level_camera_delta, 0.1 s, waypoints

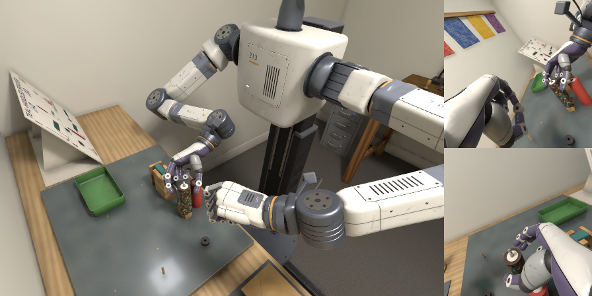R -85 516 468, 3 61 -79, -100 0 -4, 52, tips 15 13 125, 24 80 125, 6 80 125, -10 40 66, -22 39 59. L 4 439 335, -47 86 22, 78 52 -36, 5, tips 18 -33 106, 18 -61 107, 6 -45 63, -10 -42 56, -22 -42 51. Base. Camera 647, 2 62 79, 100 -4 0

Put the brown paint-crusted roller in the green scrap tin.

R500499501500500500499t500500500i500500500m500500500r500500501l500500501 L500500500500500500495t500495498i501506497m500500500r500500500l500500500 B500500500
